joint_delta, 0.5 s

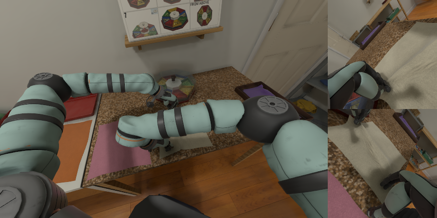R joints 111 1 -84 89 -137 124 -54, 344 145 821, -14 22 -97, 51 -82 -26, 55, tips 13 6 104, 17 73 105, 4 74 105. L joints 90 69 -84 102 109 -43 1, 559 157 832, 0 -1 -100, -53 85 0, 0, tips 9 -41 99, 16 -29 100, 4 -50 104. Torso joints 156. Base. Head 20 36. Camera 202 32 1264, 60 28 -75, 33 -94 -8

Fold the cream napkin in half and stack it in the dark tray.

R501490502492501498503498t500500500i500499500m499496500 Lt507483491i498511493m500508497 B500500500
